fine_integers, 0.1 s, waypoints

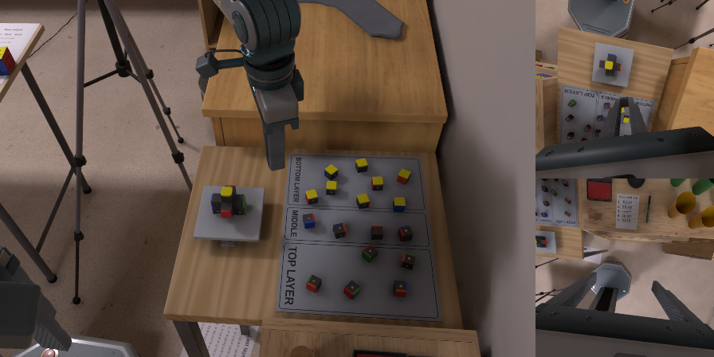R 422 -131 1196, 0 0 -100, 0 -100 0, 128. L 534 356 977, 0 0 -100, -40 92 0, 17. Base. Camera 648 -196 1603, -14 62 -77, 98 17 -5
42228,-13116,119621,31395,-8,-41,12800,53421,35628,97677,-6353,30746,-33,1708,0,0,0

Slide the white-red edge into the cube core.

42217,-13109,119620,31406,-8,-16,12800,50252,30919,97714,7335,30535,-44,930,-33,-3,-1
